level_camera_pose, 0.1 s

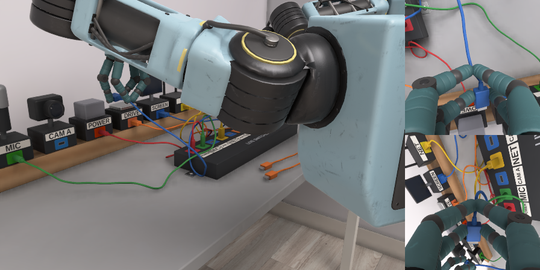R 54 191 896, -55 70 44, 30 66 -69, 0, tips 19 -1 130, 19 8 131, -19 16 131, -19 -13 130. L -169 188 823, -7 99 -9, -74 -11 -66, 0, tips 19 6 130, 19 -6 129, -19 -3 128, -19 27 134. Base. Camera 369, 0 32 95, 100 0 0
R513548474445570544530566431000t500500500i500500500m500500500r500500500 L458547456493599491426489434000t500500500i500500500m500500500r500500500 B500500500

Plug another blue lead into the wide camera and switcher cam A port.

R512549475444569545533569435000t500530476i500455457m500453462r500545462 L457548455t500495498i500507497m500514492r500484496
